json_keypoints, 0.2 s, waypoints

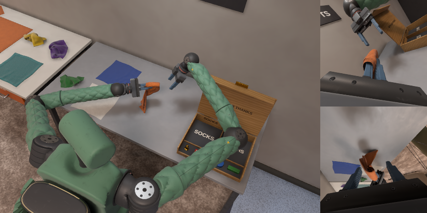R 825 -53 1063, -24 44 -87, -88 -48 0, 70. L 784 68 1018, 57 -82 2, -47 -34 -82, 7. Base. Camera -274 -430 2258, 59 23 -78, 41 -91 4
{"right": {"points": [853.8, -105.0, 1166.8, 864.6, -31.1, 1062.6, 785.4, -74.2, 1062.8]}, "left": {"points": [715.5, 166.5, 1016.0, 777.3, 63.2, 1007.6, 789.7, 72.2, 1029.2]}, "base": [0.0, 0.0, 0.000]}

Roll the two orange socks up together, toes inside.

{"right": {"points": [853.6, -104.9, 1167.2, 864.5, -31.2, 1062.9, 785.3, -74.2, 1063.1]}, "left": {"points": [714.9, 165.6, 1018.6, 780.3, 64.6, 1010.8, 787.5, 70.6, 1034.8]}, "base": [-0.1, 0.2, 0.000]}
